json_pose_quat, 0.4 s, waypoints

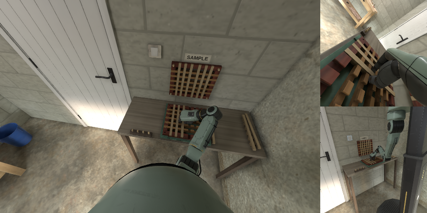R 613 -159 42, 31 7 -95, 18 97 13, 2, tips 20 42 148, 21 71 150, 8 54 76, -14 51 68. Base. Head 1 49. Camera 108 2 796, 66 1 -76, 2 -100 0
{"arm": {"position": [0.613, -0.159, 0.042], "rotation": [0.153, 0.101, 0.982, 0.050], "gripper": 0.002, "thumb": [0.020, 0.042, 0.148], "index": [0.021, 0.071, 0.150], "middle": [0.008, 0.054, 0.076], "ring": [-0.014, 0.051, 0.068]}, "base": [0.000, 0.000, 0.000], "head": [0.022, 0.856]}

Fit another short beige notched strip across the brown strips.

{"arm": {"position": [0.613, -0.158, 0.039], "rotation": [0.150, 0.096, 0.984, 0.013], "gripper": 0.000, "thumb": [0.022, 0.054, 0.144], "index": [0.023, 0.058, 0.146]}, "head": [0.022, 0.859]}
